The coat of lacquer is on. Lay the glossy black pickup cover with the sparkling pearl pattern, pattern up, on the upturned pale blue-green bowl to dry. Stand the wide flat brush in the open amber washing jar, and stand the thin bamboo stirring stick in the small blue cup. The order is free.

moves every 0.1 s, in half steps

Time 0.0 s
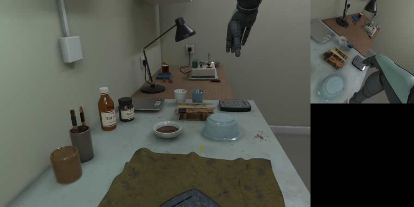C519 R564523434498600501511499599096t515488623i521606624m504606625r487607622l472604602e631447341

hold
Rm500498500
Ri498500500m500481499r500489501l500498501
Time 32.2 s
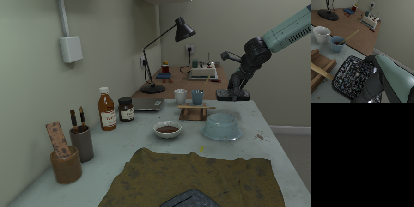C519 R579574477480598508518496598096t515480619i521612621m504611622r488610620l471607600e656470409

R442470391e467460461
R442478389e466468467
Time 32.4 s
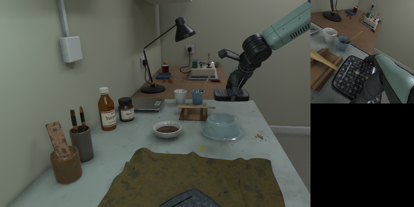C519 R574571467480598508518496598096t515480619i521612621m504611622r488610620l472606601e653466405

R440484388m501496501l499500500e462474474
R440492388e457478479
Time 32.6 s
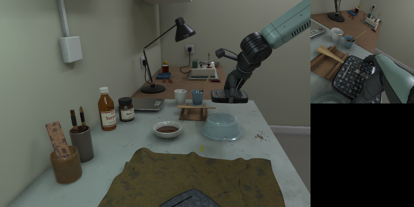C519 R569569458480598508519496598096t515480619i521612621m504611622r488610620l471606601e650464402

R440502388e451484488
R445512394e449492500
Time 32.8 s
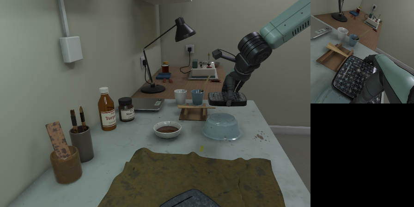C519 R565569451480598508518496598096t515480619i521612621m504612622r488610620l471607600e646462401

R450522403
R463530430
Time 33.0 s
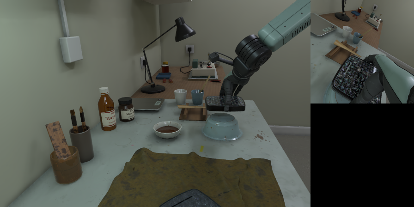C519 R559571439480598508518496598096t515480619i521612621m504612622r488610620l471607600e641462402

R478534457t498507501l500499501
R491526484
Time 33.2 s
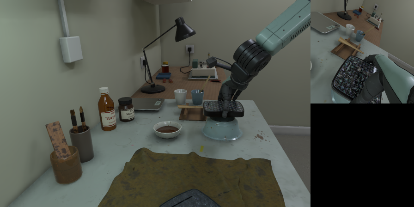C519 R557574435480598507518496598096t515481619i521612621m504612622r488610620l471607600e637463404

hold
Rl501496502
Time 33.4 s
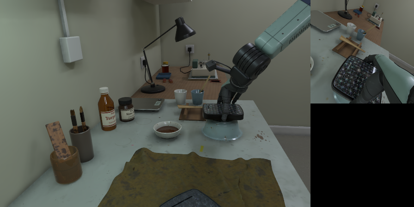C519 R556575434480598507518496598096t515481619i521612621m505611622r488610620l471607601e636464405

R500500500
hold
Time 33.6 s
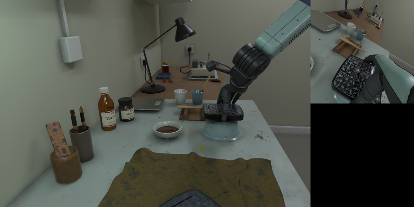C519 R556575434480598507518497598096t515481619i521612621m505611623r488610620l472605601e636464405

R500502500m500496501r500496502l500501500
R502514500498500500500
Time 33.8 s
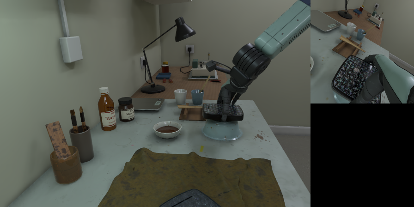C519 R556575434480598507518497598096t515481619i521612621m505611623r488610620l472605601e636464405

R504528503
R502534502r500494502
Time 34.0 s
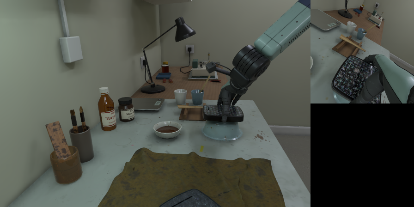C519 R556577434480598506518497598096t515481619i521612621m505611623r488610620l472606601e635465407

R502534500
R500522500
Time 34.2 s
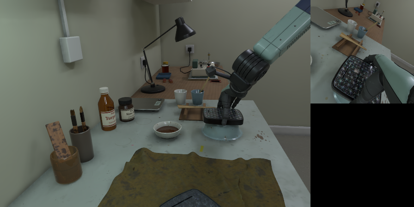C519 R556580434480598506518497598096t515481619i521612621m505611623r488610620l472606601e634466409

hold
hold
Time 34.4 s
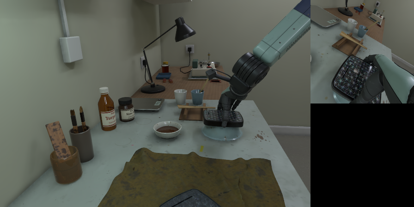C519 R557582434480598506518497598096t515481619i521612621m505611623r488610620l472606601e633467410

hold
Rt500503501i500495502m500498500r500497501
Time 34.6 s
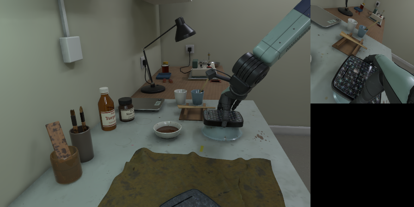C519 R557582434480598506518497598096t515481619i521612621m505611623r488610620l472606601e633467410

Rt501500500i500500501m500500501r500500501
Rt500498499i500502498m500502498r500502499l500502498
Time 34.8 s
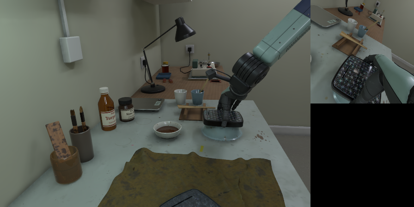C519 R557582434480598506518497598096t516480618i521613621m505612623r488611620l472606601e633467410

Rt499496498i500503497m500504497r500503498l500504497
Rt501493496i500504496m500506495r500516489l500512490
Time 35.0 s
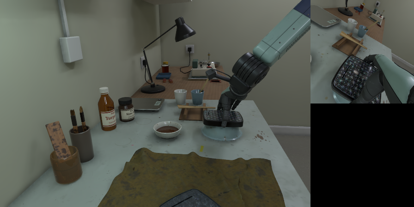C519 R557582434480598506518497598096t516478618i521614619m505613621r488612620l472608600e633467410

Rt499493495i500508494m500509494r500511492l500510492
Rt498497497i500506496m500506496r500506495l500507494
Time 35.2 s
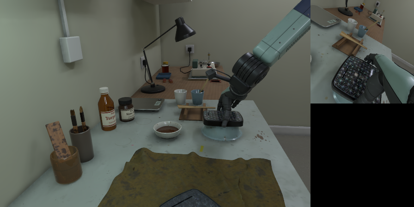C519 R557582434480598506518497598096t516473615i521618616m505618618r488623613l472616593e633467410

Rt499500499i500503498
Rr500499500
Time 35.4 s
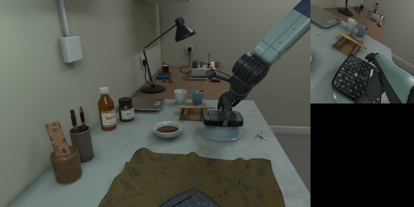C519 R557582434480598506518497598096t514473614i521621614m505621616r488622612l472618592e633467410

hold
hold
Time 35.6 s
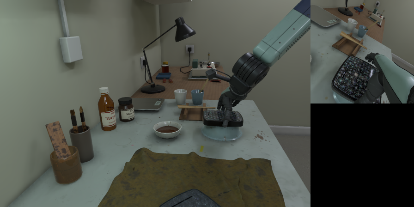C519 R557582434480598506518497598096t514473614i521621614m505621616r488622612l472618591e633467410

R500486500e509494494
R500468500e518484479
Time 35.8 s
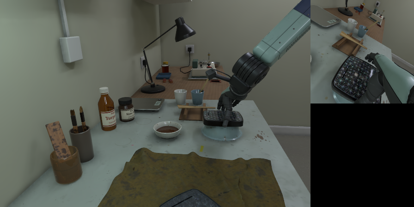C519 R557581434480598506518497598096t514473614i521621614m505621616r488622612l472618591e634467410

R502440500e529468455
R502418500e538456432
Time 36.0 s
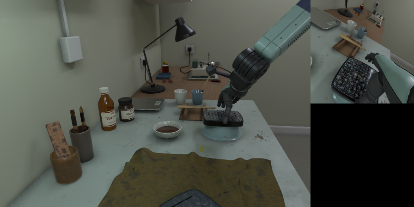C519 R557579434480598506518497598096t514473614i521621614m505621616r488622612l472618591e636465407

R504400499e545450415
R507394497e547450405
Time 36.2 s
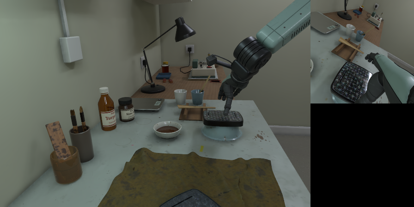C519 R557569434480598506518497598096t514473614i521621614m505621616r488622612l472618591e639461400

R509396498e545458407
R509404498e540468418
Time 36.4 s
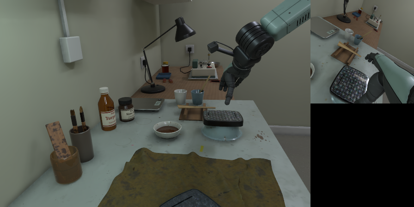C519 R557562434480598506518497598096t514473614i521621614m505621616r488622612l472618591e643456391

R507424497
R505444497
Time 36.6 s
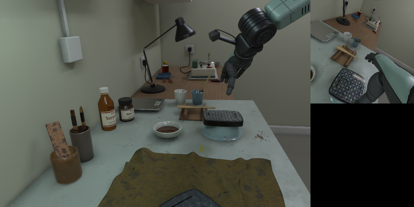C519 R558552434480598507518497598096t514473614i521621614m505621616r488622612l472618591e647454385

R504470499
hold
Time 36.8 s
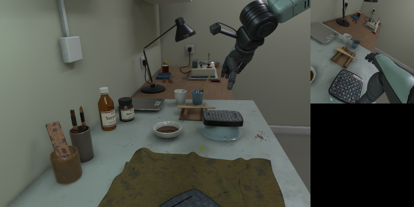C519 R559549433480598506518497598096t514473614i521621614m505621616r488622612l472618591e648453383

hold
hold
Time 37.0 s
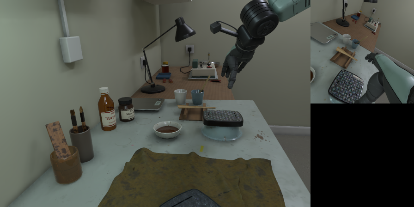C519 R559548434480598506518497598096t514473614i521621614m505621616r488622612l472618591e648453382

hold
hold
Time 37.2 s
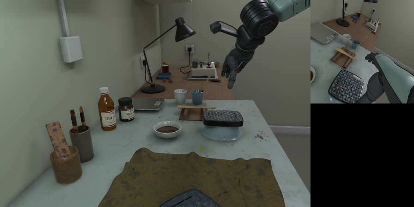C519 R559548434480598506518497598096t514473614i521621614m505621616r488622612l472618591e648453382

hold
hold
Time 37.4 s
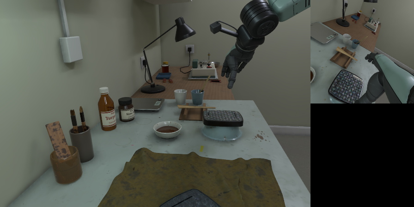C519 R559548434480598506518497598096t514473614i521621614m505621616r488622612l472618591e648453382

hold
hold
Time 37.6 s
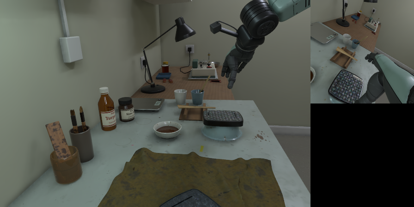C519 R559548434480598506518497598096t514473614i521621614m505621616r488622612l472618591e648454382

hold
hold
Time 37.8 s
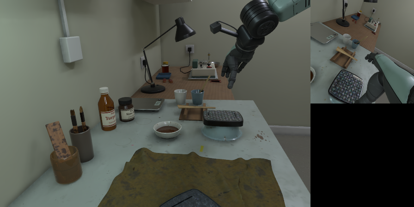C519 R559548434480598506518497598096t514473614i521621614m505621616r488622612l472618591e648454382

hold
hold
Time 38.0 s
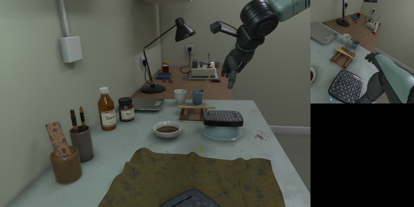C519 R559548434480598506518497598096t514473614i521621614m505621616r488622612l472618591e648454382

hold
hold
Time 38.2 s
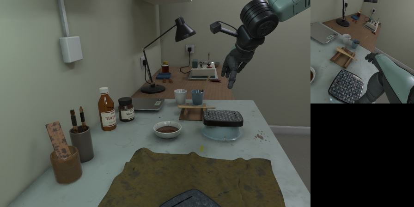C519 R559548434480598506518497598096t514473614i521621614m505621616r488622612l472618591e648454382

done
